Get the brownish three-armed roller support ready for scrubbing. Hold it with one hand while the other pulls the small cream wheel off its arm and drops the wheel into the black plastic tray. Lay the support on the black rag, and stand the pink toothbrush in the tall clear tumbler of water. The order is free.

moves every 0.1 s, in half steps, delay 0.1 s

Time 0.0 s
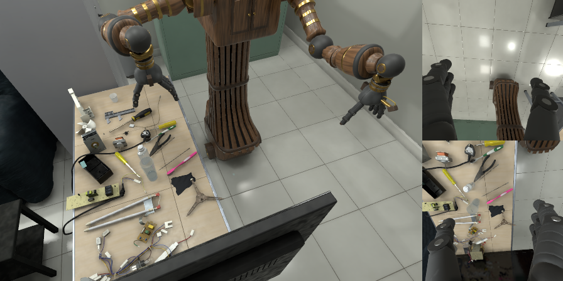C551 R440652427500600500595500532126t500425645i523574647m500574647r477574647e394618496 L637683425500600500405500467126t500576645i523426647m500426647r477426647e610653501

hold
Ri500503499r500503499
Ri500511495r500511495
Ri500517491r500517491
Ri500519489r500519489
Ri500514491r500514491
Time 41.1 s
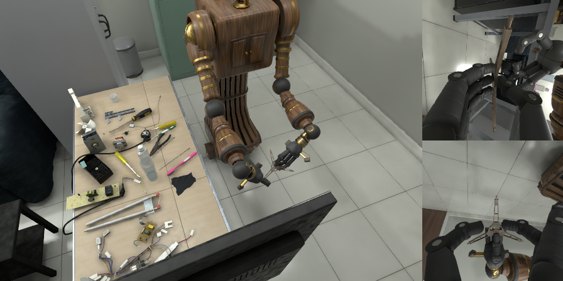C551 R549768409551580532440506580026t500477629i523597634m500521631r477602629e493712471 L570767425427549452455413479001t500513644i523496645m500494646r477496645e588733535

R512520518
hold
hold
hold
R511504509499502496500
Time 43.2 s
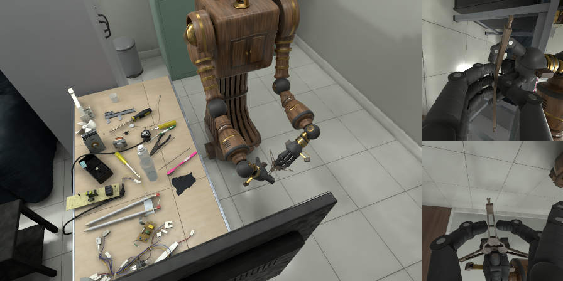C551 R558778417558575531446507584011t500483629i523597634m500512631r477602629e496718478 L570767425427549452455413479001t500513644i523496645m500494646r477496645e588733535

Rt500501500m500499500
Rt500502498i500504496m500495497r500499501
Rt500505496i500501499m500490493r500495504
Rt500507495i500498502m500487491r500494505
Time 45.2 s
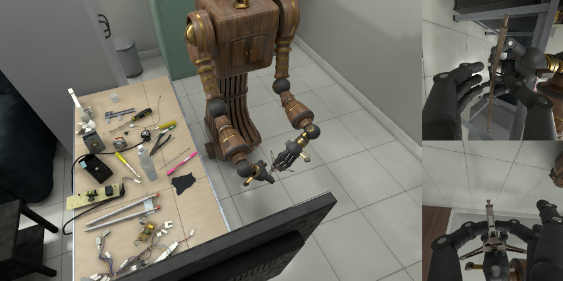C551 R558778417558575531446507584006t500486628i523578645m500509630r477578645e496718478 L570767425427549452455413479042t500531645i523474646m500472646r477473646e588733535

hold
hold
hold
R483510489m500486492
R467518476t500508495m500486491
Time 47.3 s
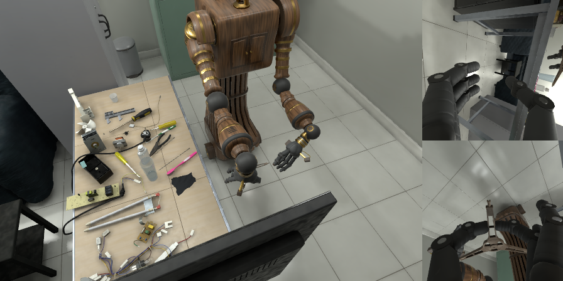C551 R520737385503597523402499520006t500486628i523577645m500509630r477578645e495686454 L570767425427549452455413479043t500531645i523470646m500470646r477471646e588733535

R443482466486466504500
R440484468486466504500
R438486469487464506500
R436486473488464508500
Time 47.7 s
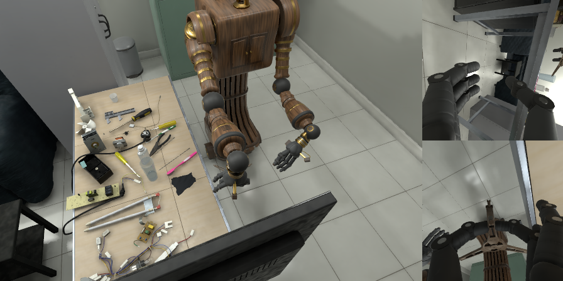C551 R507733378494599512400495494006t500486628i523577645m500509630r477578645e490686453 L570767425427549452455413479043t500531645i523470646m500470646r477471646e588733535

R430488482490464507500
R424492491493464504500
R418498500495464503500
R412502509498464504500
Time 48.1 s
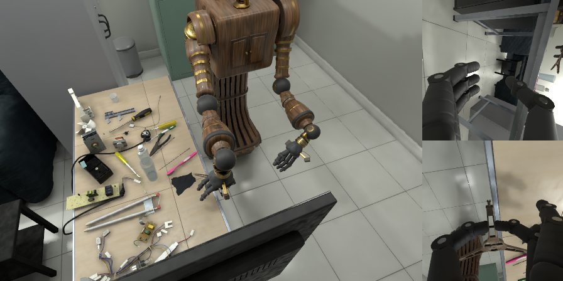C551 R491731374488599503406490467006t500486628i523577645m500509630r477578645e481692455 L570767425427549452455413479043t500531645i523470646m500470646r477471646e588733535

R407504516501462504500
R407508519502462506500
R415518521505468504500
R428526519507474503500
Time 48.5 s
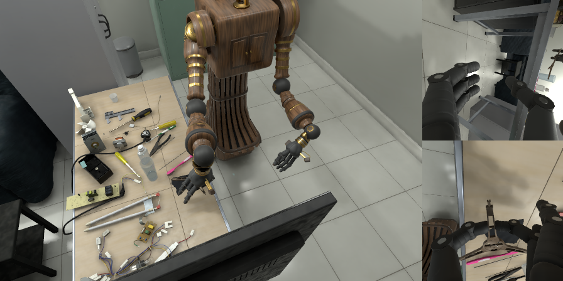C551 R470733377484599499420487442006t500486628i523577645m500509630r477578645e467700459 L570767425427549452455413479043t500531645i523470646m500470646r477471646e588733535

R456536510511484502500
R482540502511492502500
R497524499507498500500
hold
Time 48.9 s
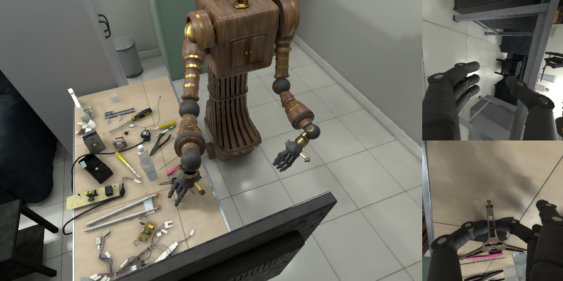C551 R462740379483598505427491432006t500486628i523577645m500509630r477578645e464700460 L570767425427549452455413479043t500531645i523470646m500470646r477471646e588733535

hold
R501508502
R500518500
R500522500
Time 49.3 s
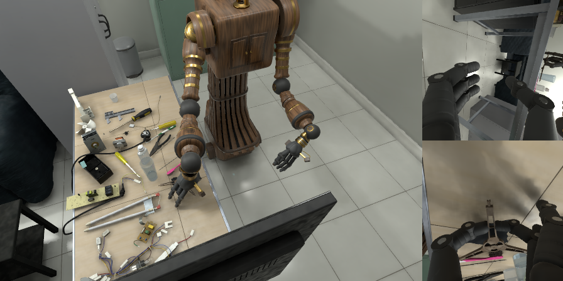C551 R462742379484598505427491433006t500486628i523577645m500509630r477578645e465701460 L570767425427549452455413479043t500531645i523470646m500470646r477471646e588733535

R501520502t500506497m500488493
R499518503t500502499m500496498
Rt500499500m500501500
Rt500498500m500502500
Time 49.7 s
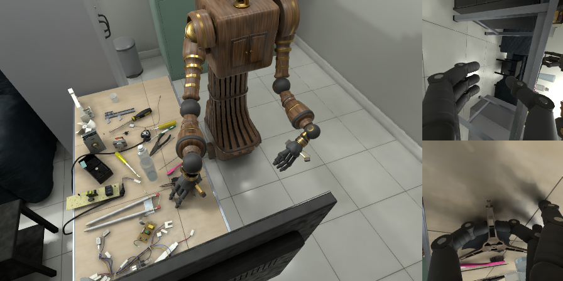C551 R463743379483598503427489433006t500486628i523580644m500509630r477578645e465702461 L570767425427549452455413479043t500531645i523470646m500470646r477471646e588733535

Rt500497500m500503500
R497512499t500495500m500503499 L499500498
Rt500493500i500506497m500508499r500512493
Rt500496500i500517490m500506500r500517490
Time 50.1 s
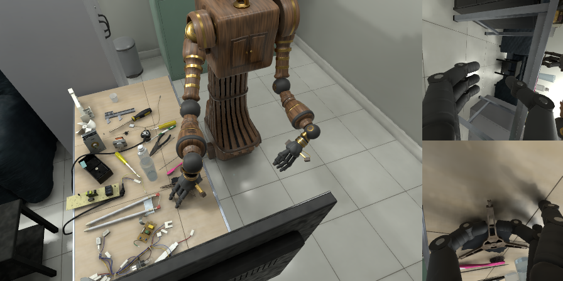C551 R462744379482598503427489433012t500483628i523580644m500513631r477578645e465702461 L570767425427549452455413479043t500531645i523470646m500470646r477471646e588733535

Ri500515491r500517489
Ri500516489r500513491
R497504499502500499500t500500501i500513489r500510493
Rt500500502i500508493
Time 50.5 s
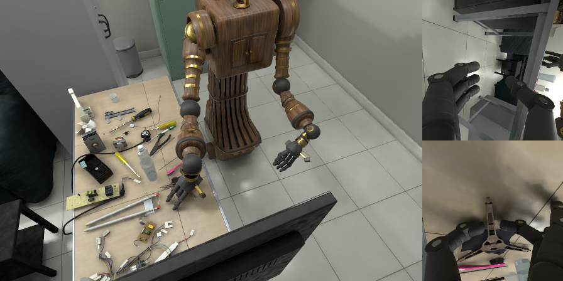C551 R462745379483598505427491433022t500479627i523598633m500518630r477597634e465702461 L570767425427549452455413479043t500531645i523470646m500470646r477471646e588733535

Ri500502498r500504497
Rt500500502i500501499
Rt500500502i500502498
R498500501i500503497
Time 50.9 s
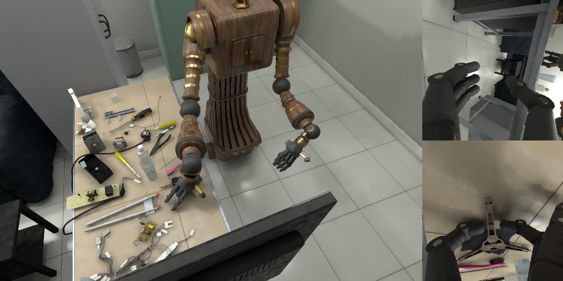C551 R462745379484599505427491433022t500479628i523600631m500518630r477602630e465702461 L570767425427549452455413479043t500531645i523470646m500470646r477471646e588733535

R498482501497500499500t500501502
R498460501493498500500
R501450504493492500500
R499458510494484499500t500496499m500504500
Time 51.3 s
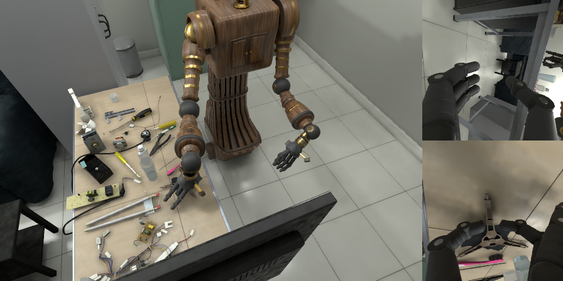C551 R462739379484599501428489432021t500480630i523600631m500518630r477602629e463703461 L570767425427549452455413479043t500531645i523470646m500470646r477471646e588733535

R499476513496474498500t500495499m500505500
R498492516498468497500t500495499m500505500
R499500517498466497500
R499500517498464497500
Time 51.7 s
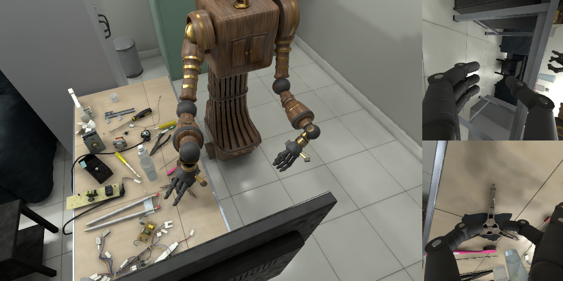C551 R462735382485599496440488421029t500476629i523600631m500523631r477603629e459706464 L570767425427549452455413479043t500531645i523470646m500470646r477471646e588733535

R498498516498464497500
R498498516498466497500
R498500518499466496500
R500500522499464496500
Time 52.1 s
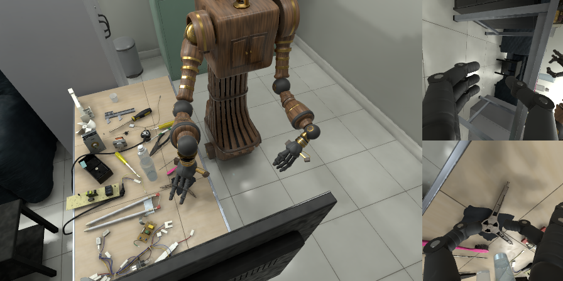C551 R462735385490599490464487408031t500475629i523600631m500524631r477603629e454710469 L570767425427549452455413479043t500531645i523470646m500470646r477471646e588733535

R500498524499464498500
R499498527499466498500
R500498529501466497500
R500498532501466497500
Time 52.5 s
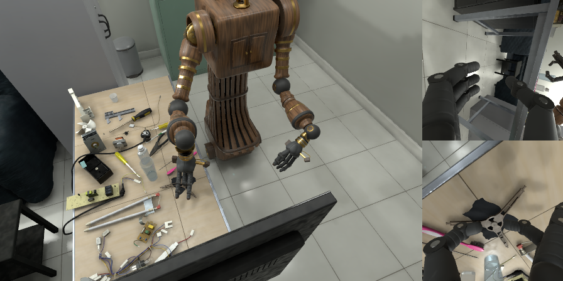C551 R462734391495599487494487401031t500475629i523600631m500524631r477603629e445713475 L570767425427549452455413479043t500531645i523470646m500470646r477471646e588733535

R502500535501466497500
R501498538501466497500
R502498542502464499500
R501498545502464499500
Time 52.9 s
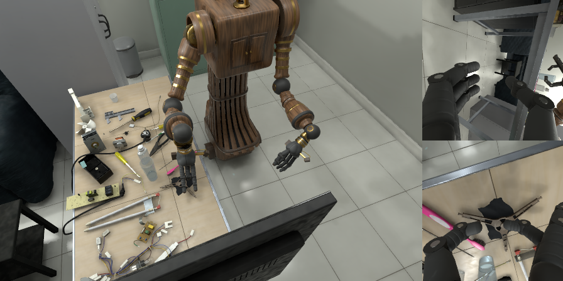C551 R463734398500599486517487402031t500475629i523600631m500524631r477603629e439714479 L570767425427549452455413479043t500531645i523470646m500470646r477471646e588733535

R501498548503466498500
R501496552503466498500
R501496555502466499500
R502498557503466501500
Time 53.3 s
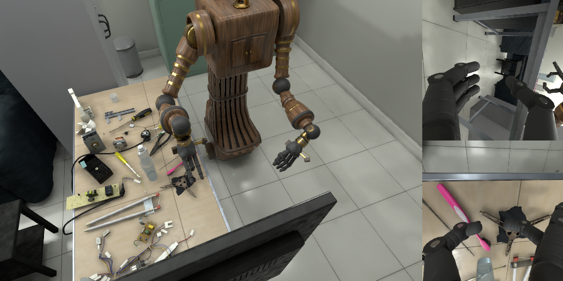C551 R463734410505599488546488412031t500475629i523600631m500524631r477603629e427713488 L570767425427549452455413479043t500531645i523470646m500470646r477471646e588733535

R503498555503466501500
R502496554503466501500
R501496545503474501500
R501498531502482499500
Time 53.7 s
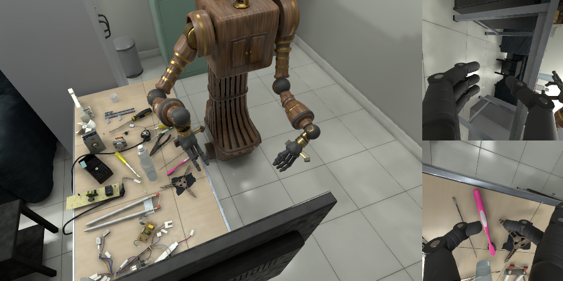C551 R463733422506599491567489426031t500475629i523600631m500524631r477603629e417709495 L570767425427549452455413479043t500531645i523470646m500470646r477471646e588733535

R500500514502490499500
hold
hold
hold
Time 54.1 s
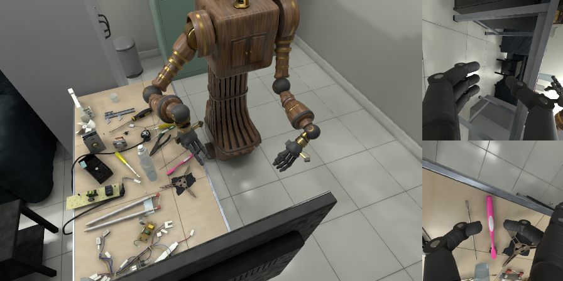C551 R464733425507599492571490430031t500475629i523600631m500524631r477603629e415707496 L570767425427549452455413479043t500531645i523470646m500470646r477471646e588733535

R503510501496502505500
R503522501492504510500
R503530501490504514500
R503532501490504514500
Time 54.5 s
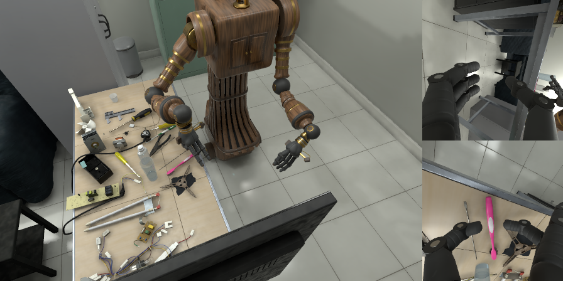C551 R464737425502599488570491429031t500475629i523600631m500524631r477603629e419713498 L570767425427549452455413479043t500531645i523470646m500470646r477471646e588733535

R504530502494502509500
R501524502496500505500
R500524500
R500522500
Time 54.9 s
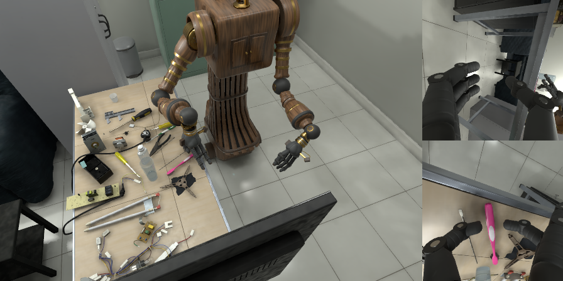C551 R464743425496599484570492429031t500475629i523600631m500524631r477603629e423718501 L570767425427549452455413479043t500531645i523470646m500470646r477471646e588733535

R500512500
Rt500505501i500502498m500496500
Rt500506501m500495500
Rm500495500
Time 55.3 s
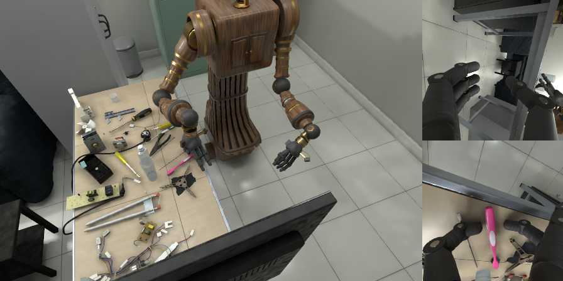C551 R464745425495599484570492429028t500476628i523600632m500523631r477603629e424719501 L570767425427549452455413479043t500531645i523470646m500470646r477471646e588733535

Ri500503497m500495500
Rm500495500
R500504500t500501501m500495500
Rt500496501m500495500
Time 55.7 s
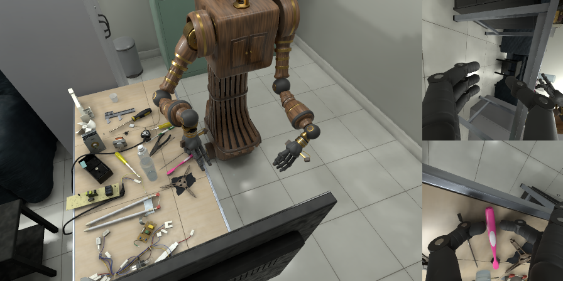C551 R464745425495599484570492429018t500481628i523599632m500517631r477603629e424719501 L570767425427549452455413479043t500531645i523470646m500470646r477471646e588733535

Rt500496501m500495500
Rm500495500
Rm500495500
Rm500495500
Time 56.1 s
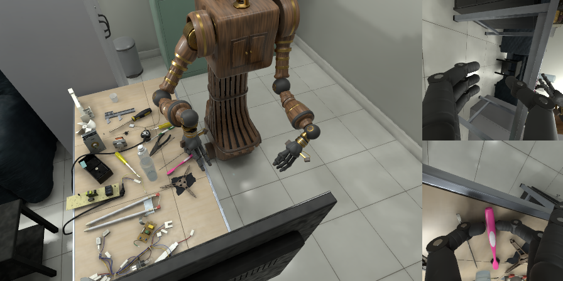C551 R464745425495599484570492429014t500480627i523599632m500512631r477603629e424719501 L570767425427549452455413479043t500531645i523470646m500470646r477471646e588733535

Rm500495500
Rt500500502m500499500
Rt500502501i500502498m500499499r500498501
Ri500500499r500497503
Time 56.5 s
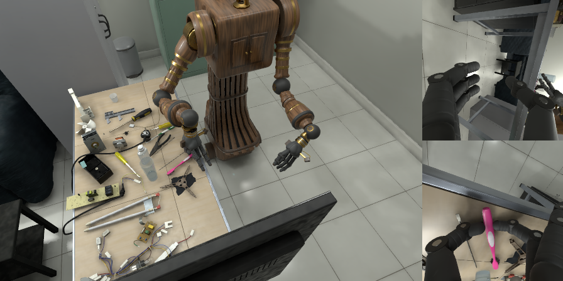C551 R464745425495599484570492429011t500480627i523599632m500508631r477602630e424719501 L570767425427549452455413479043t500531645i523470646m500470646r477471646e588733535

Rt500503501i500499500m500497499r500495504
Rr500494505
hold
Ri500503498m500497498r500496503
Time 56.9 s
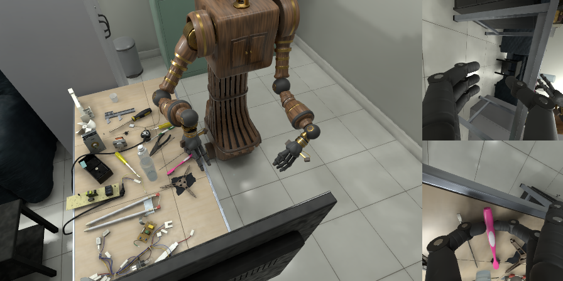C551 R464745425495599484570492429010t500481628i523594636m500509631r477596635e423719501 L570767425427549452455413479043t500531645i523470646m500470646r477471646e588733535

R499502498
R498486497498496501500
R497468495497492502500
R494452494495486503500
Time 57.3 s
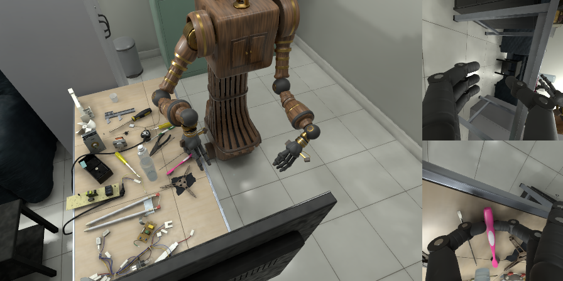C551 R464742424495598483572492431007t500482629i523596635m500507630r477594636e422717500 L570767425427549452455413479043t500531645i523470646m500470646r477471646e588733535

R490444492493484504500t500502500i500501499m500497500r500499501
R489442491494484506500t500504500i500506494m500498501r500508493
R486442490494484506500t500506500
R482440488494480506500t500506500m500499501
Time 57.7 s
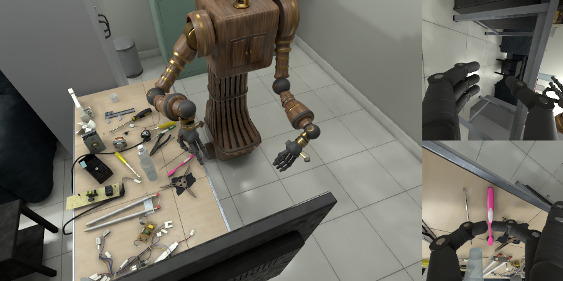C551 R461729422493597478581492441002t500485629i523597634m500505630r477599632e417710496 L570767425427549452455413479043t500531645i523470646m500470646r477471646e588733535

R479436487493478507500t500505500r500504497
R478444488493482507500t500505500
Rt500505500
R499494498500498500500t500505500
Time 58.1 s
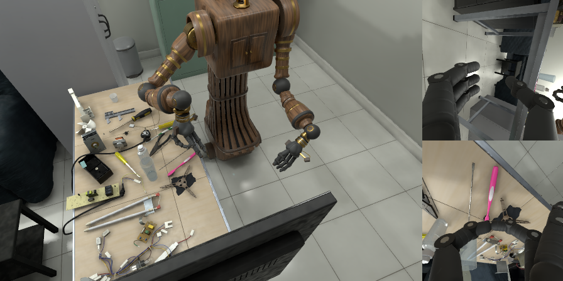C551 R457718420492596473588494452000t500490629i523598633m500505631r477603629e410700493 L570767425427549452455413479043t500531645i523470646m500470646r477471646e588733535

R500500500t500501499i500504496m500497498r500499501
Rt500501499i500502498m500496498r500497502
Ri500501499r500496503
Rt500501499i500503498m500496498r500496503
R503506501502502499500t500500499m500499499r500499501
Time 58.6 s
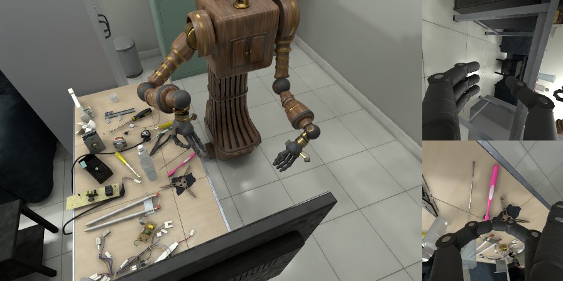C551 R457718420492596473588493452000t500491629i523596635m500505631r477599632e410700493 L570767425427549452455413479043t500531645i523470646m500470646r477471646e588733535

R508514504505506497500t500494500m500507500r500501499
R509520506507510493500t500488500i500504496m500514500r500503497
R509524506507512493500t500487501m500516500r500504497
R509524506508510494500t500490500
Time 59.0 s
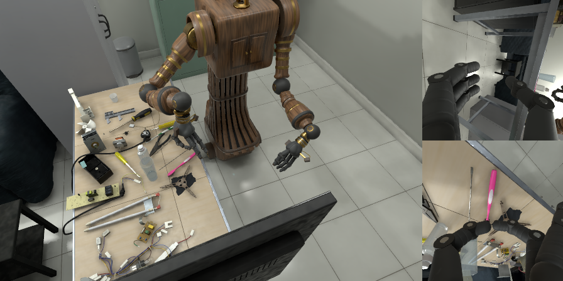C551 R459722421495597477585492447011t500484629i523600631m500513631r477600631e413704493 L570767425427549452455413479043t500531645i523470646m500470646r477471646e588733535

R512522507508510494500
R511522505507512493500
R511524505507510493500
R510524508507510493500
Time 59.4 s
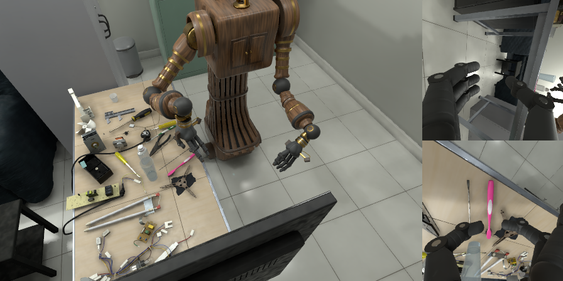C551 R461727422498599483579492440027t500477629i523602629m500522631r477603629e417708494 L570767425427549452455413479043t500531645i523470646m500470646r477471646e588733535

R510524508507510493500
R511522505507510493500
R509520503506510494500
R507514503505506497500
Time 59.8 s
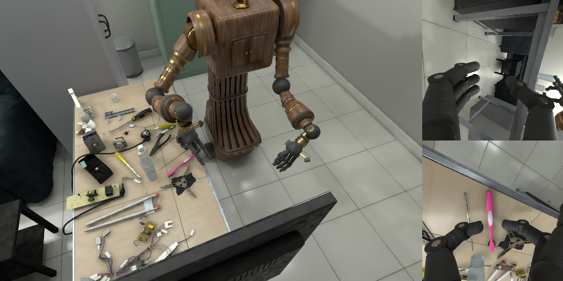C551 R464733423502599489574491433027t500477629i523602629m500522631r477603629e419711495 L570767425427549452455413479043t500531645i523470646m500470646r477471646e588733535

R504504502502502499500
hold
R498498501
Rt500502500m500499500
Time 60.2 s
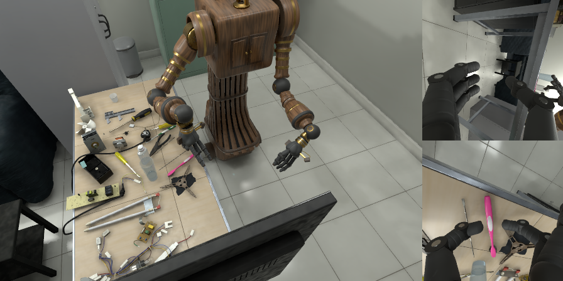C551 R464734424503599490573491432028t500477629i523602629m500522631r477603629e419711495 L570767425427549452455413479043t500531645i523470646m500470646r477471646e588733535

R501514502501500502500t500503499i500499501m500497498r500499501
R502536503505502504500t500505498i500496503m500494497r500496503
R501544502505502504500t500502500i500500501m500498499r500499500
R501538502502500503500t500502499i500497503m500497499r500498502
